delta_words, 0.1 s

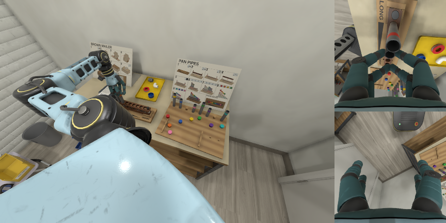R 409 255 -90, 0 100 0, -61 0 79, 112, tips 19 -66 131, 19 66 131, -19 66 131, -19 -66 131. L -291 492 524, 20 98 -8, 20 4 98, 13, tips 19 14 129, 19 -15 130, -19 -5 127, -19 4 127. Base. Head 52 53. Camera 661, 0 79 61, 100 0 0

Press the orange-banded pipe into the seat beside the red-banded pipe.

R right 0 tipaway 0 L down 10 near 1 tipaway 0 close 13t500472483i500543467m500533473r500468472 B500500500 E499500
